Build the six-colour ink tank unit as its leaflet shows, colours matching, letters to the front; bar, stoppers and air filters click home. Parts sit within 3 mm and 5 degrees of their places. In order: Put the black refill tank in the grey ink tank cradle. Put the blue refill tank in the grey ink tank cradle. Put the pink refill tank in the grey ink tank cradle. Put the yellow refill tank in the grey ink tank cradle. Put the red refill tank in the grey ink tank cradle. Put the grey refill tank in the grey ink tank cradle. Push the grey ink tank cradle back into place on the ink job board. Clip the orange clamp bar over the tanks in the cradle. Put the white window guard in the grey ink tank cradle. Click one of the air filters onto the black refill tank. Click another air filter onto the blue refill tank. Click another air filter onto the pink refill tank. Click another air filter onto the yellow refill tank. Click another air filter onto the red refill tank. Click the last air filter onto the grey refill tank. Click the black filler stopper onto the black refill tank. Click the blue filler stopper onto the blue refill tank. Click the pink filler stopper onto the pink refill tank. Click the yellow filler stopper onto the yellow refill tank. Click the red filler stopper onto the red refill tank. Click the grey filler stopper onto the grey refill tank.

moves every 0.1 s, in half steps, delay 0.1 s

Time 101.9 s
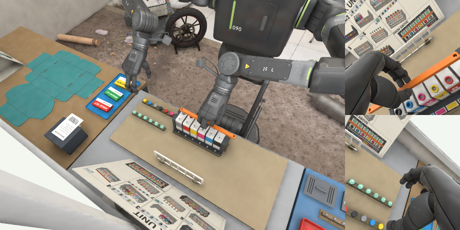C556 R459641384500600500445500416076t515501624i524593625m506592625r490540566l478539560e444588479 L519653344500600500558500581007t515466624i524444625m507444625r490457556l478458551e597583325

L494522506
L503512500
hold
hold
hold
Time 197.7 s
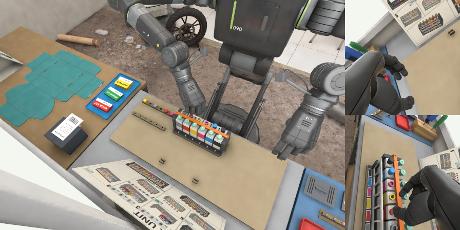C556 R509653360500600500543500410010t515529624i515565626m507543574r490540564l478540558e448579436 L571641313500600500554500584040t515481624i524426625m506426625r490459566l478461559e664584336

R414504562500574500500
R417522559500570500500
R431546550501558501500
R458582531501538501500
R483606511e497556486
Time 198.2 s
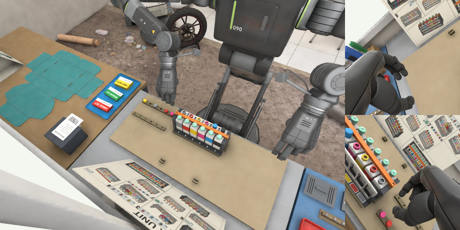C556 R488658375501600499482499402011t515529624i515565626m507543574r490540566l478539559e443587458 L571641313500600500554500584040t515481624i524426625m506426625r490459566l478461559e664584336

R497606500e500554475
R500586500e503544477
R501558501
R500532503
R500512500
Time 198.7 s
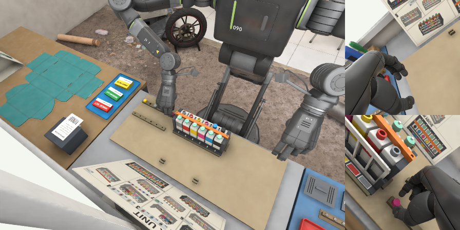C556 R486680376500600500475500403011t515529624i515565626m507543574r490540566l478539559e443600453 L571641313500600500554500584040t515481624i524426625m506426625r490459566l478461559e664584336

R500502500
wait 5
R500498500
hold
hold
R500502500t500505500i500495500
R503504500
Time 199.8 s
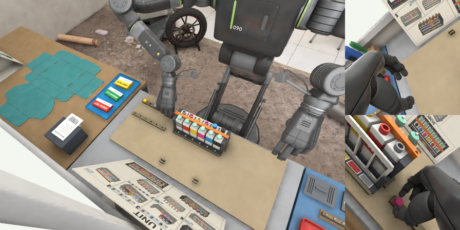C556 R486683376500600500475500403011t515529624i515565626m507543574r490540566l478539559e443601453 L571641313500600500554500584040t515481624i524426625m506426625r490459566l478461559e664584336

Rt500505500i501494500
R500500500t500500499i501494500
Rt501504499i501496499
Rt501509498i501493497m500500497r500501498l501500498
Rr500500497
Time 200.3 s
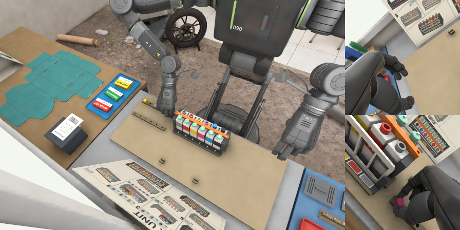C556 R486684376500600499475500403005t515531624i516559626m507543574r490540566l478539559e443601452 L571641313500600500554500584040t515481624i524426625m506426625r490459566l478461559e664584336

R500498503t501510498i501493498m500500497l501501497
R500490500t501508498m500500497r500500497
R500480500t501508498i501492498m500500497r500500497l500500498
R500464500m500500497r500500497l500500498
R500444500
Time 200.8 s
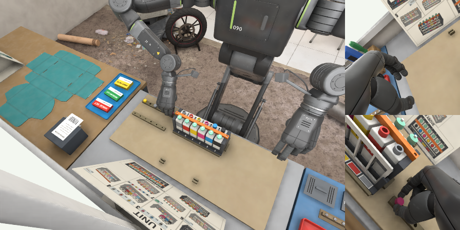C556 R486681376500600500475500403004t515533625i516560626m507544569r491540561l479540556e443601453 L571641313500600500554500584040t515481624i524426625m506426625r490459566l478461559e664584336

R500416500m500500497r500501498l500501498e497452517
R503398500500498500500e499436518
R513396493503488500500
R527408481503472500500m500501498r499501499l500501499
R545442466500454500500
